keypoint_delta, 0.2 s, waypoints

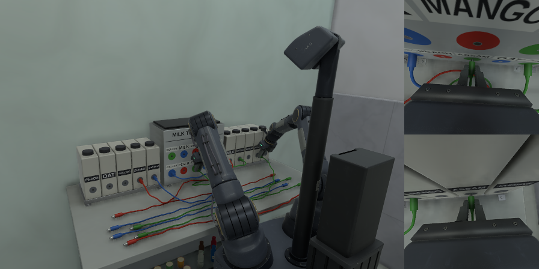R 379 560 1522, -26 87 42, 86 0 52, 14. L -8 560 1289, -26 87 43, 86 0 52, 14. Base. Camera 632, 1 27 96, 100 -3 0

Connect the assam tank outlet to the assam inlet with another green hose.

R493500511508496512485496498 L493500511486497498509497512 B500500500
